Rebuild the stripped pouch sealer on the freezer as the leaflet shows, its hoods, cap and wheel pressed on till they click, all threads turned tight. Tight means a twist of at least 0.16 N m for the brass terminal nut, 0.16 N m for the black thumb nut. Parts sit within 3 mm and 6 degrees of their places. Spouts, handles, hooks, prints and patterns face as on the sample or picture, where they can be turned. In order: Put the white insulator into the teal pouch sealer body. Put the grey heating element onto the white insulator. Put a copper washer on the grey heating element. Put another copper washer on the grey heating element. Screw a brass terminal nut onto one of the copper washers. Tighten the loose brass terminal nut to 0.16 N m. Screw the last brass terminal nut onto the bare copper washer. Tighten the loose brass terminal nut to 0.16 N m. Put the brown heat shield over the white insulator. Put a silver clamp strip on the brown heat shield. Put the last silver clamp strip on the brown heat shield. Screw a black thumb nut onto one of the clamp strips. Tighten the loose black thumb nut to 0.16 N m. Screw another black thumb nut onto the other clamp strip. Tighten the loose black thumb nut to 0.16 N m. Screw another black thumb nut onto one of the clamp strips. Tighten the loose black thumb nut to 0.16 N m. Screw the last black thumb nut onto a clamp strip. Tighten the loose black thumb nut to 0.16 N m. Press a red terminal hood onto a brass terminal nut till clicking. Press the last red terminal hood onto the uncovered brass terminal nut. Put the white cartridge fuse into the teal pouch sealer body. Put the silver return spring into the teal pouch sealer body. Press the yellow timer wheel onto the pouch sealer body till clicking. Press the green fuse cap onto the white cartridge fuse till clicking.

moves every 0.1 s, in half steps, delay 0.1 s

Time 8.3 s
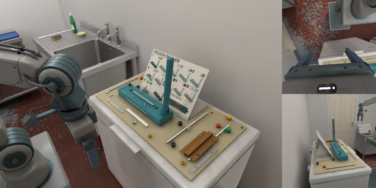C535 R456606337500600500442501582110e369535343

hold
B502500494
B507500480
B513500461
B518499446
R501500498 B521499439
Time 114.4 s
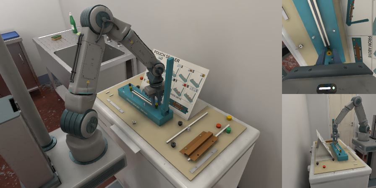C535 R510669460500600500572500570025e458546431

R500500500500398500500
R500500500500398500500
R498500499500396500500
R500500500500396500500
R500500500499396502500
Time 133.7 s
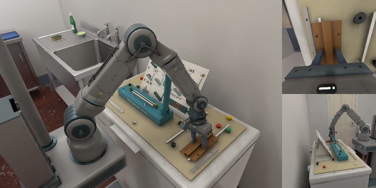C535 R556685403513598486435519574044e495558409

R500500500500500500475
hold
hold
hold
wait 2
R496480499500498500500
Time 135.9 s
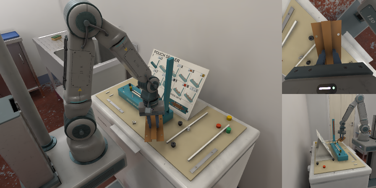C535 R501665420507599493400507496023e453535399

R455492594501466506500
R465492604504468505500
R473492607504472505500
R481492608502474504500
R489494609502474504500
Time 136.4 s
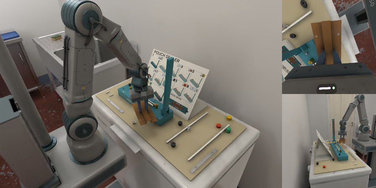C535 R492662447505600495405503468023e454536407

R493494610504472505500
R499496609504472505500
R501500606505470504500
R503508592505472504500
R504516575503476502500
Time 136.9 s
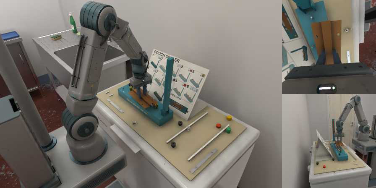C535 R491662475501600499417500444023e464543419

R503524550504482501500
R501530526503490500500
R500520510502496501500
hold
hold
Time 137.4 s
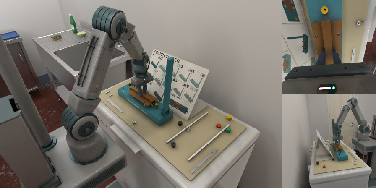C535 R492668483500600500423500436023e469547425

hold
hold
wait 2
R501500498
R502502497
R502506497
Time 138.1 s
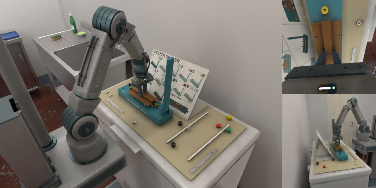C535 R492668483501600500423501436023e470547425

R501510498
R500512500
R498512499
R498512499
R500512500
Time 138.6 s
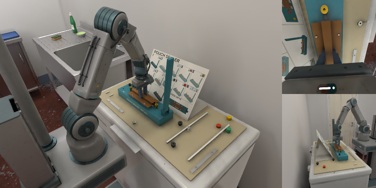C535 R492671482500600500423501436023e471548426

R500512500
R500510500
R500506500
hold
hold
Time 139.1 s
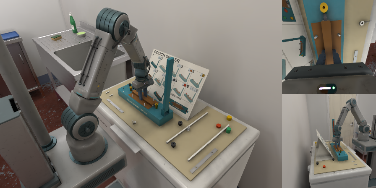C535 R492673483500600500423501436023e472549427

hold
R500500500500500500510
hold
hold
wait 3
R498482499
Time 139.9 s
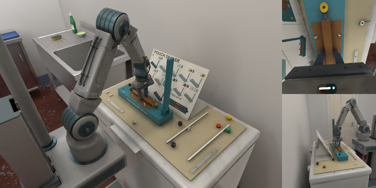C535 R492673483500600500423501436033e472549427

R494466498
R472462494500502500500
R446472489500504500503
R421484489500504500500
R407498488500504500500
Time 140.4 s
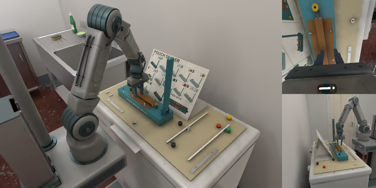C535 R481666481501600500421501438036e463544423

R405514494
R408526503
R415538517
R422542524500496500500
R431536526
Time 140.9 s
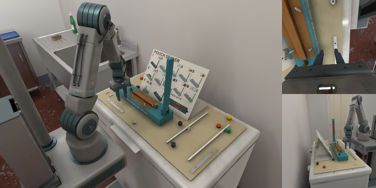C535 R455674484501600501422501438036e455544430

R442528524500496500500
R458524516
R476522509
R488514503
hold
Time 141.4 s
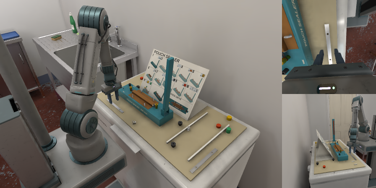C535 R447679487501600501423501437036e452548438

R500500500
hold
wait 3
R503514500
R504530501
R503534500
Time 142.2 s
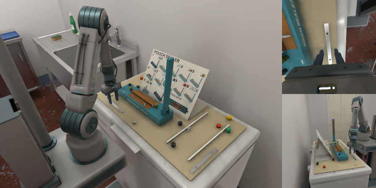C535 R447682487501600501423501437036e453550441

R500530500
R501522498
R501514498
hold
R498502499500500500474
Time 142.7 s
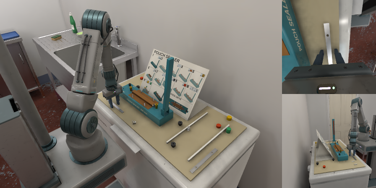C535 R448688487501600501423501437036e453552445

hold
R502502501
hold
hold
hold
R506486499
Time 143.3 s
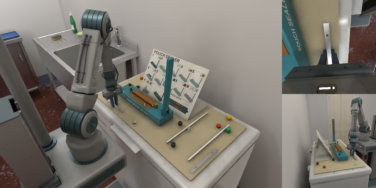C535 R448688487501600501423501437014e453552445

R515468496
R535456486
R558454479
R574450475
R580444473
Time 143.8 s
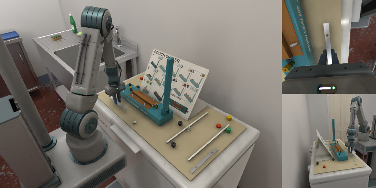C535 R457678484501600501423501437014e458546432

R586448475
R588458479
R582470487
R572480491
R551498496
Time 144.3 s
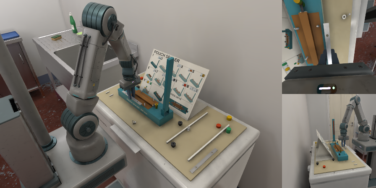C535 R480667478501600500423501437014e464543421

R530516497
R513514500
hold
R500500497
hold
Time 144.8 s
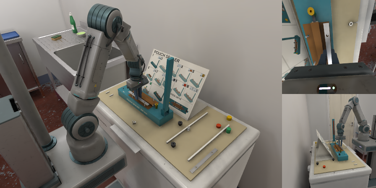C535 R485668477501600500423501437014e466544422

hold
hold
hold
R502502501500498500500
R500506503
R499508502
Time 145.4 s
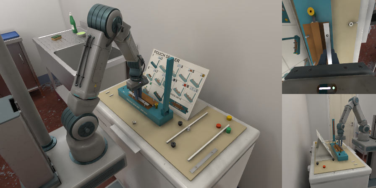C535 R485669478501600500423501436014e467545422

R500510500
R501510498502500501500
R501510498
R500510500
R500510500
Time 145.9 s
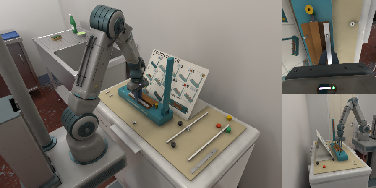C535 R485672478500600501423501436014e468546424

R500510500
R500510500
hold
hold
hold
R500498500500500500510
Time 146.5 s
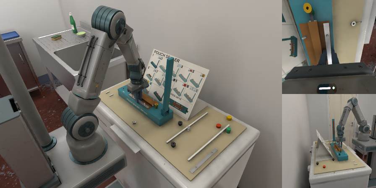C535 R485674478501600501423501436014e469547425

R500498500500500500507
hold
hold
hold
hold
R500482500
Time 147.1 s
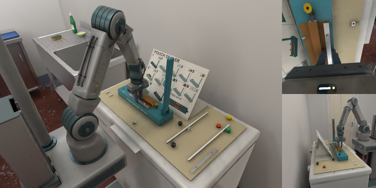C535 R485673478501600501423501436021e469547425

R499464494500502500500
R502462471500512500500
R506472442500522500500
R511482421500528500500
R516488412500534500500
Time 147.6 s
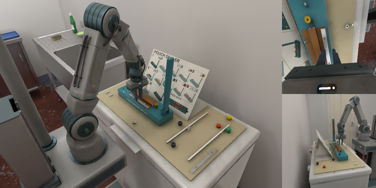C535 R486666469501600501416501445021e462540415

R520496410499536502500
R526500412499536502514
R533504412500536500500
R539506414498536499500
R544510418498536499500
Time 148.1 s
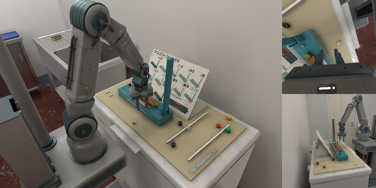C535 R493666445501600501403501476035e458537404

R549512422500536500500
R555512424500536500500
R557514423497536500500
R562516427497534500500
R567516430500534500500
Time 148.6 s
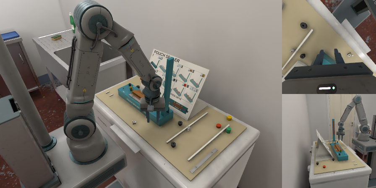C535 R509669422500600500401500513035e465539400

R573516432500536500500
R576514435498536499500
R580514437498536499500
R581514438500536500500
R584514438500536500500
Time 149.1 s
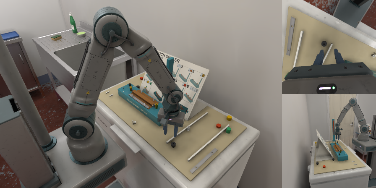C535 R528673406500600500409500542035e479544395

R583514439498536499500
R582512441498534499500
R578510443500532497500
R568508449500528497500
R557508458500524500500
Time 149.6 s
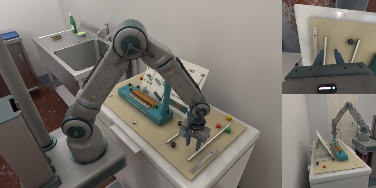C535 R550676390501600500427501569035e492553391

R541512468500518500500
R528516479500512500500
R513510490
R504504498498502499500
R500500500
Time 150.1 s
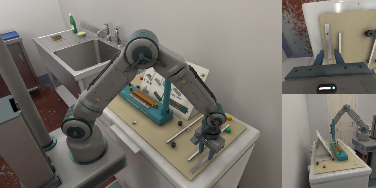C535 R558679383500600499437500577035e497558389

hold
hold
hold
hold
R499516502
R497530500
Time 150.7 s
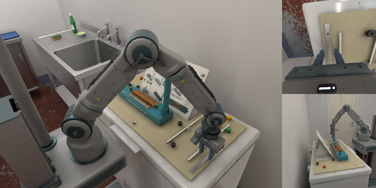C535 R558680383500600499437501577035e498558389

R498536499
R500530500
R500522500
R500512500
R500506500
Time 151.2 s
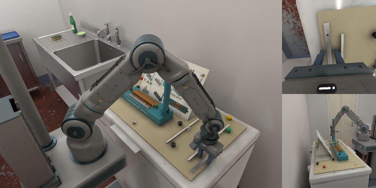C535 R558687383500600499436501577035e501562389

hold
R500502500500500500475
hold
hold
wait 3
R500502500500500500500
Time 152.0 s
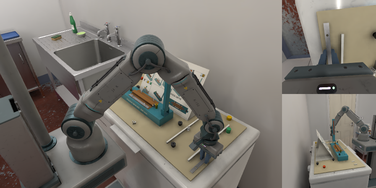C535 R558687383500600500436500577014e501562389

hold
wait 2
R496484502500502500500
R491466506500504500500
R471456518500514500500
R450460533500524500500
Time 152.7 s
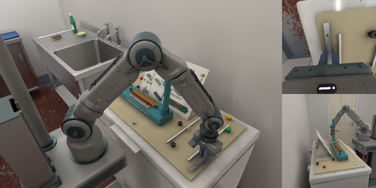C535 R553681386500600500443500582014e497557390

R434466545500532500500
R426472552500536500500
R422476554500536500500
R422480554500536500500
R422482557500538503500
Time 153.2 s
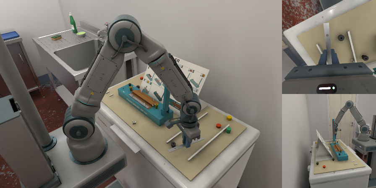C535 R535674399501600500469501595014e481546400

R421484559500538503500
R423484560500536500500
R426484562500536500500
R430484563500538500500
R434486565502538501500
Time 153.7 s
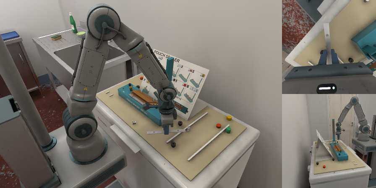C535 R515670416501600500504500600014e465540407

R438484569502538501500
R443482570500538500500
R449482572499536502500
R455482574502536501500
R461482578502538501500
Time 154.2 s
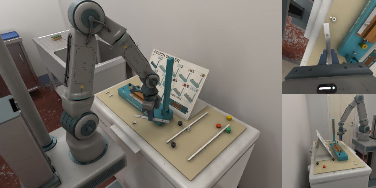C535 R499665437500600500541500591014e453537411

R465482584500538500500
R472484591500538500500
R479486599502536501500
R489490602502532501500
R499494604500528500500
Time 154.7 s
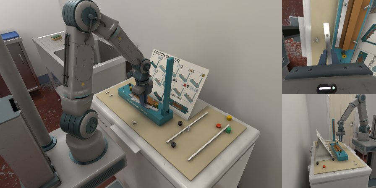C535 R493661463500600500568500573014e449539420

R509502604501522498500
R516510599501518498500
R519518584502512501500
R520524570502506501500
R515526546
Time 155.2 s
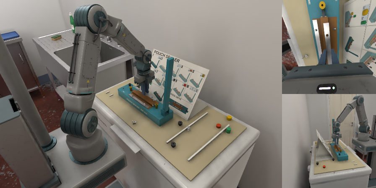C535 R497665486500600500577500564014e453547437

R510526527501502498500
R504516511
R502506501
R501500498
hold
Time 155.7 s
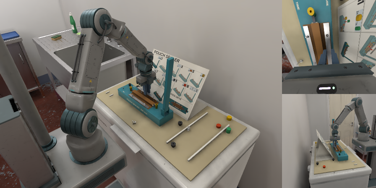C535 R498668488500600500577499564014e454550441

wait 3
R500502500
R501504498
R501508498
R500510500
R500510500
